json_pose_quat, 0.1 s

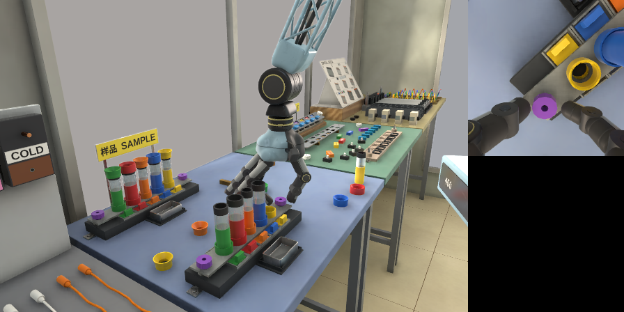R 523 -121 65, 1 0 -100, 92 39 0, 36, tips 0 -31 176, 30 124 157, 0 28 178, -30 125 157. Base. Camera 428 648 426, 25 -92 -31, -97 -25 -4
{"arm": {"position": [0.523, -0.121, 0.065], "rotation": [0.003, 0.554, 0.833, 0.000], "gripper": 0.036, "thumb": [0.000, -0.031, 0.176], "index": [0.030, 0.124, 0.157], "middle": [0.000, 0.028, 0.178], "ring": [-0.030, 0.125, 0.157]}, "base": [0.000, 0.000, 0.000]}

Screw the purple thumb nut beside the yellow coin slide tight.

{"arm": {"position": [0.521, -0.120, 0.063], "rotation": [-0.001, 0.565, 0.825, 0.002], "gripper": 0.025, "thumb": [0.000, -0.025, 0.176], "middle": [0.000, 0.023, 0.178], "ring": [-0.030, 0.125, 0.156]}}
